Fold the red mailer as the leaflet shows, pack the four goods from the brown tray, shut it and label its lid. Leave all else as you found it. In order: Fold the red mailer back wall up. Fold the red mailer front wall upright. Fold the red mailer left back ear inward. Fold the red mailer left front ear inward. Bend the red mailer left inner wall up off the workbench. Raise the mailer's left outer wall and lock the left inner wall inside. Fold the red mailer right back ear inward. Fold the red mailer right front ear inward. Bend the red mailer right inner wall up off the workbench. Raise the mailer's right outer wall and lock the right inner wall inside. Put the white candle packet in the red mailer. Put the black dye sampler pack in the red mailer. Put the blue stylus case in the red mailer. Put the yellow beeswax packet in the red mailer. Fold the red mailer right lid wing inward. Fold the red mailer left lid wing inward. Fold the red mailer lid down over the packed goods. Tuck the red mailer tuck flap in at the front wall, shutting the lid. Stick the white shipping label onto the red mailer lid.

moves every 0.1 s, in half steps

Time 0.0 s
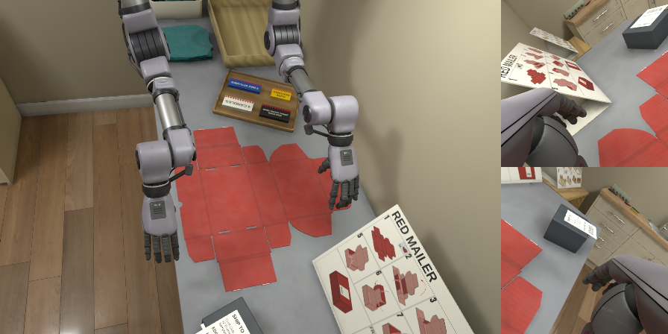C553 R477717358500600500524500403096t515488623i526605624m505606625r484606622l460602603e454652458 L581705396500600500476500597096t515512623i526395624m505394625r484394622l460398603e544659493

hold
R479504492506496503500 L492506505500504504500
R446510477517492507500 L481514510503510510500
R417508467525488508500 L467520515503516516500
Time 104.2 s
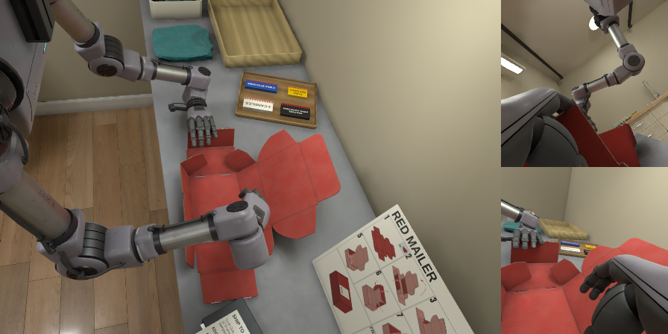C553 R518708374473589537548479585068t515505625i524588625m505588625r486588622l464587610e442675327 L487721436517550415491586549096t515512623i526394624m505394626r484394622l461399604e421670467

R492502525 L492500527 B501486501
R492500527 L492500527 B501485501
R492500527 L492500527 B501485500
R492500529 L492500529 B501485500
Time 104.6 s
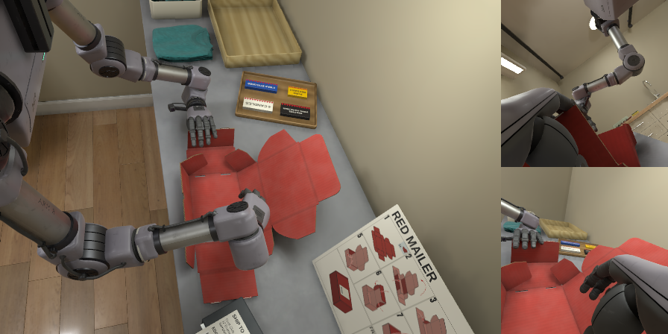C553 R518708374472589537548479585068t515505625i524588625m505588625r486588622l464587610e442675327 L487721436517550415491587549096t515512623i526394624m505394626r484394622l461399604e423668465

R492500527 L494500527 B501486500
R492500525 L494500525 B501487500
R494500523 L494500521 B500488500
R496500518 L494500519 B500489500
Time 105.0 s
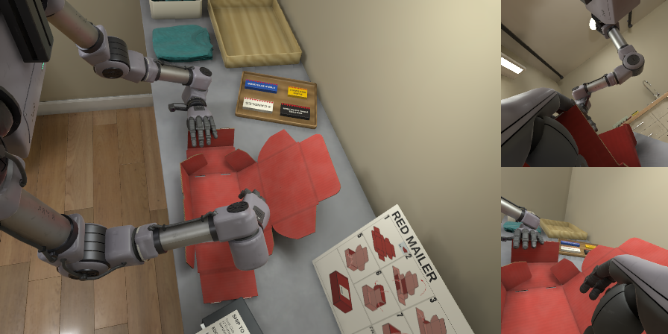C553 R518708374472589537548479585068t515505625i524588625m505588625r486588622l464587610e442675327 L487721436517550415491587549096t515512623i526394624m505394626r484394622l461399604e426667462

R495500514 L495500514 B501491500
R497500512 L499500512500502500500 B501494500
B500497501
L498500504
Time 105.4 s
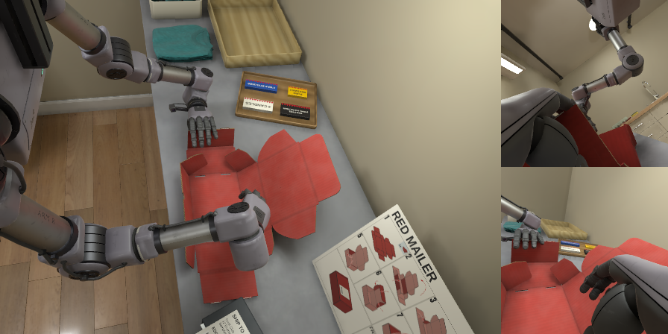C553 R518708373472589537548479585068t515505625i524588625m505588625r486588622l464587610e442675327 L487721435516550415491587549096t515512623i526394624m505394626r484394622l461399604e429666460

hold
hold
hold
R500500500
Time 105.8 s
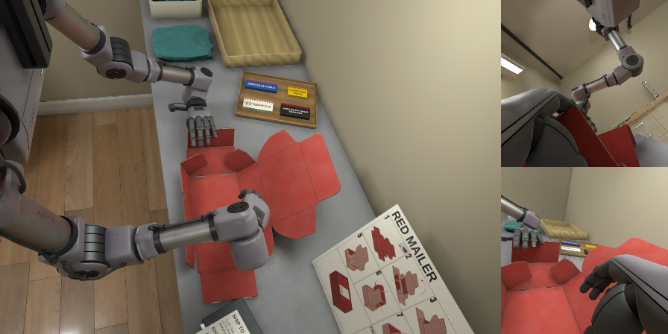C553 R518708374472589537548479585068t515505625i524588625m505588625r486588622l464587610e442675327 L487721436516550415491587549096t515512623i526394624m505394626r484394622l461399604e429665460

hold
hold
R504498502500502502500
R521482506501510510500
R541466512504520520500
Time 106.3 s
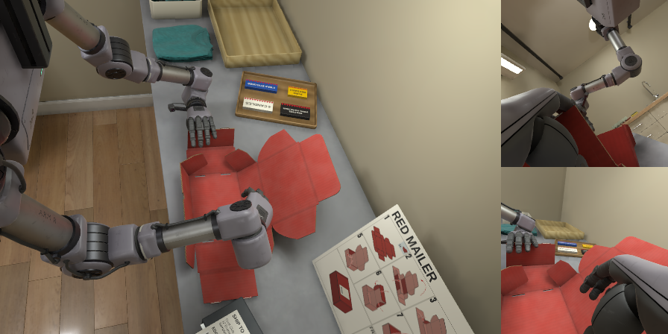C553 R520706374471588538551480584068t515505625i524588625m505588625r486588622l464587610e444674327 L487721436516550415491587549096t515512623i526394624m505394626r484394622l461399604e429665460

R552460516504526524500
R552462516504526524500
R550464516506526524500
R553464513506528524500
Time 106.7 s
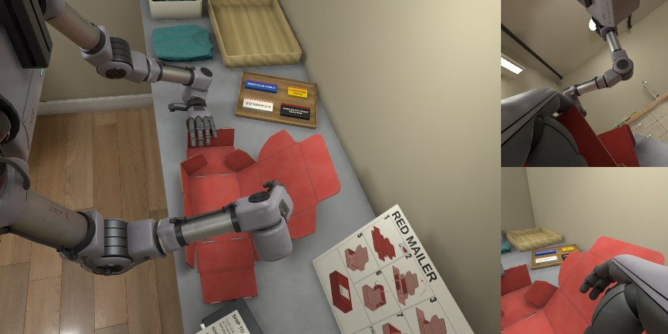C553 R532697378463579550571490569068t515505625i524588625m505588625r486588622l464587610e453671329 L487721436516550415491587549096t515512623i526394624m505394626r484394622l461399604e429665460

R553466513504528522500
R555468513504528522500
R555468513506528522500
R553470511506528522500
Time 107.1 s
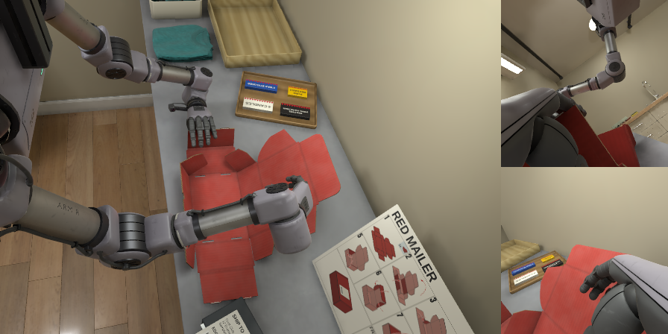C553 R544689381462570560585501553068t515505625i524588625m505588625r486588622l464587610e462668330 L487721436516550415491587549096t515512623i526394624m505394626r484394622l461399604e429665460

R549472512506528520500
R545474510506528520500
R545476510506528520500
R545476510506530520500
